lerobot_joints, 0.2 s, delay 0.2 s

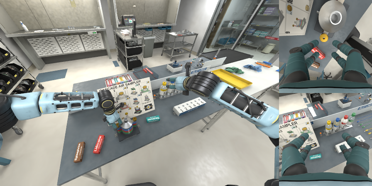R joints 53 66 -44 131 38 -81 150, 544 -260 380, 81 -7 -58, -9 -100 0, 83, tips 19 -50 131, 19 49 131, -19 49 131, -19 -49 131. L joints 97 35 -113 104 91 -69 110, 445 114 170, 0 0 -100, -74 -67 0, 33, tips 18 25 131, 19 -25 131, -19 -25 131, -19 25 131. Torso joints 840. Base. Camera 137 -9 697, 73 -7 -68, -10 -100 0
{"right_j1.pos": 52.9, "right_j2.pos": 65.5, "right_j3.pos": -43.9, "right_j4.pos": 131.1, "right_j5.pos": 38.3, "right_j6.pos": -80.5, "right_j7.pos": 150.0, "right_grip.pos": 74, "right_thumb_x.pos": 19.1, "right_thumb_y.pos": -49.5, "right_thumb_z.pos": 131.1, "right_index_x.pos": 18.6, "right_index_y.pos": 49.2, "right_index_z.pos": 131.4, "right_middle_x.pos": -18.6, "right_middle_y.pos": 49.2, "right_middle_z.pos": 131.1, "right_ring_x.pos": -18.6, "right_ring_y.pos": -49.2, "right_ring_z.pos": 131.0, "left_j1.pos": 96.8, "left_j2.pos": 34.6, "left_j3.pos": -113.4, "left_j4.pos": 104.3, "left_j5.pos": 90.7, "left_j6.pos": -69.5, "left_j7.pos": 110.5, "left_grip.pos": 30, "left_thumb_x.pos": 18.2, "left_thumb_y.pos": 24.6, "left_thumb_z.pos": 130.8, "left_index_x.pos": 18.6, "left_index_y.pos": -24.7, "left_index_z.pos": 131.3, "left_middle_x.pos": -18.6, "left_middle_y.pos": -24.8, "left_middle_z.pos": 131.1, "left_ring_x.pos": -18.6, "left_ring_y.pos": 25.2, "left_ring_z.pos": 130.7, "t1.pos": 840.3, "forward.pos": 0.0, "left.pos": 0.0, "turn_left.pos": 0.0}

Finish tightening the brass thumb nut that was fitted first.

{"right_j1.pos": 52.9, "right_j2.pos": 65.6, "right_j3.pos": -43.9, "right_j4.pos": 131.1, "right_j5.pos": 38.3, "right_j6.pos": -80.5, "right_j7.pos": 150.0, "right_grip.pos": 74, "right_thumb_x.pos": 19.1, "right_thumb_y.pos": -49.4, "right_thumb_z.pos": 131.1, "right_index_x.pos": 18.6, "right_index_y.pos": 49.0, "right_index_z.pos": 131.4, "right_middle_x.pos": -18.6, "right_middle_y.pos": 49.4, "right_middle_z.pos": 131.1, "right_ring_x.pos": -18.6, "right_ring_y.pos": -49.4, "right_ring_z.pos": 131.0, "left_j1.pos": 91.9, "left_j2.pos": 32.9, "left_j3.pos": -115.0, "left_j4.pos": 101.5, "left_j5.pos": 86.3, "left_j6.pos": -66.0, "left_j7.pos": 130.3, "left_grip.pos": 22, "left_thumb_x.pos": 18.2, "left_thumb_y.pos": 20.6, "left_thumb_z.pos": 130.8, "left_index_x.pos": 18.6, "left_index_y.pos": -19.7, "left_index_z.pos": 131.3, "left_middle_x.pos": -18.6, "left_middle_y.pos": -19.8, "left_middle_z.pos": 131.1, "left_ring_x.pos": -18.6, "left_ring_y.pos": 21.2, "left_ring_z.pos": 130.7, "t1.pos": 840.4, "forward.pos": 0.2, "left.pos": 0.0, "turn_left.pos": 0.0}
